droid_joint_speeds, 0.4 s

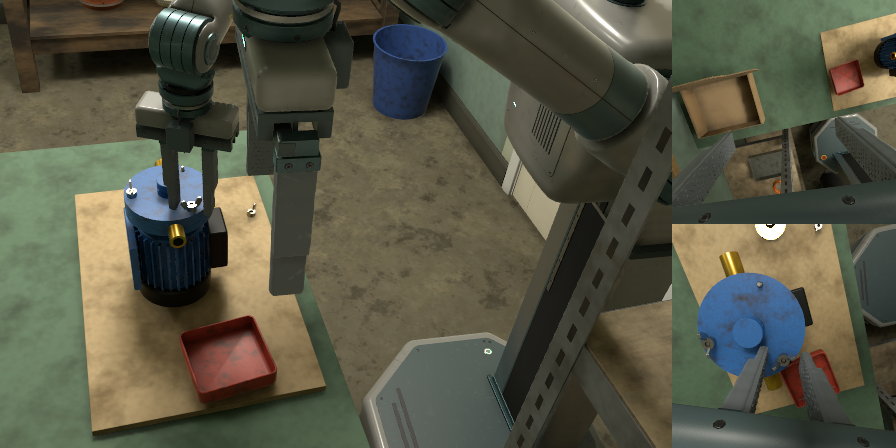R joints 112 2 -119 72 -59 72 170, 668 43 1043, 0 0 -100, -94 35 0, 40. L joints 123 -8 83 58 -114 -115 -58, 621 453 1373, 0 0 -100, 0 -100 0, 128. Torso joints 730. Camera 698 886 1761, -21 -72 -66, -97 20 9

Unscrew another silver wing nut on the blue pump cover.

[0.04, -0.03, -0.09, -0.01, 0.09, -0.05, -0.03, 1.00, 0.00, 0.00, 0.00, -0.01, 0.00, 0.00, 0.01, 0.00, -0.001]
